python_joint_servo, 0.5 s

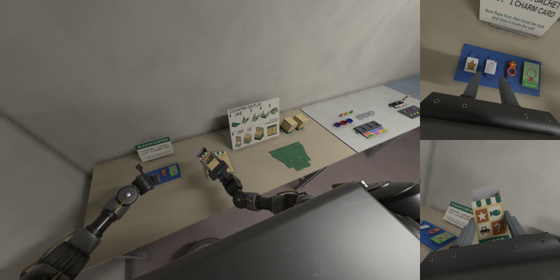R joints 11 24 -62 75 46 24 -172, 542 -160 984, 89 38 25, 23 -84 48, 60. L joints 27 20 -54 80 -12 -60 68, 585 166 861, 55 1 -84, 2 -100 0, 40. Torso joints 941. Base. Camera 124 -27 1634, 62 -22 -75, -34 -94 0
right.servo_j([0.189, 0.418, -1.082, 1.302, 0.810, 0.419, -2.996])
right.gripper.move(0.060)
left.servo_j([0.471, 0.355, -0.942, 1.392, -0.216, -1.039, 1.187])
left.gripper.move(0.040)
torso.move(0.941)
base.move(0.000, 0.000, 0.000)

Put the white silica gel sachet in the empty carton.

right.servo_j([0.188, 0.419, -1.083, 1.304, 0.811, 0.418, -2.996])
right.gripper.move(0.058)
left.servo_j([0.509, 0.302, -0.975, 1.209, -0.166, -0.921, 1.153])
